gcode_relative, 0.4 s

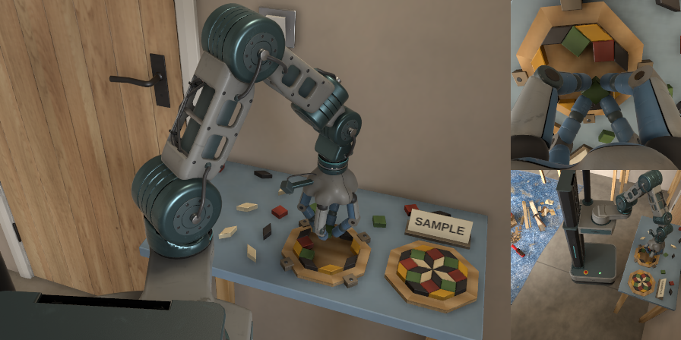R 440 -240 856, 0 0 -100, 93 -36 0, 23, tips 0 -21 157, 21 0 157, 0 21 157, -21 0 157. Base. Camera -432 -164 1626, 81 7 -58, 8 -100 -1

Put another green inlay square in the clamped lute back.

G91 G1 X-1.8 Y-0.9 Z-2.9 A0.2 B-0.1 C0.7 S8.3
